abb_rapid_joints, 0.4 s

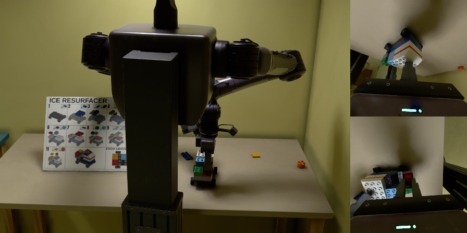R joints 76 33 -118 133 -71 -32 93, 219 -114 96, 0 0 -100, -100 -7 0, 15. L joints 70 19 -99 93 -57 11 30, 329 -83 116, -37 -44 -82, 76 -65 0, 0. Torso joints 811. Base. Camera -1221 -322 852, 91 21 -36, 22 -97 0
T_ROB_R: MoveAbsJ [76.2,32.7,-117.6,132.6,-70.8,-32.2,93.1], vmax, fine, tool0;
T_ROB_R: g_MoveTo 14.6;
T_ROB_L: MoveAbsJ [69.9,19.0,-98.7,92.6,-57.0,10.7,30.2], vmax, fine, tool0;
T_ROB_L: g_MoveTo 0.0;
Set_torso [810.5];
Set_base [0.0,0.0,0.0];

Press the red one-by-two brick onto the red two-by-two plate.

T_ROB_R: MoveAbsJ [76.1,34.1,-117.7,130.8,-69.3,-31.6,89.5], vmax, fine, tool0;
T_ROB_R: g_MoveTo 0.0;
T_ROB_L: MoveAbsJ [69.8,18.8,-99.0,92.4,-57.1,10.4,30.1], vmax, fine, tool0;
T_ROB_L: g_MoveTo 1.2;
Set_base [-0.1,0.0,0.0];
